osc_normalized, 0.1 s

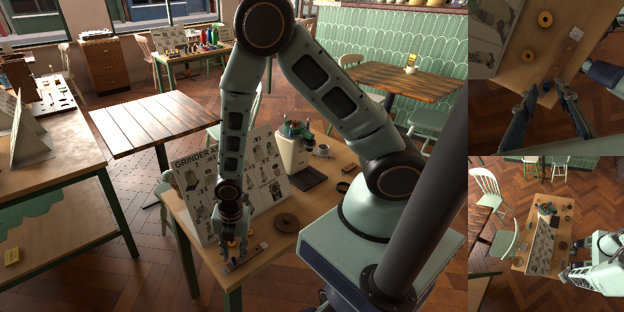R 268 228 48, 0 -1 -100, -71 -71 1, 37. Base. Camera -136 486 734, 68 -46 -57, -58 -82 -3

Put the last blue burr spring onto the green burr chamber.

[0.000, 0.001, -0.004, 0.000, 0.000, 0.000, 0.46, 0.000, 0.000, 0.000]
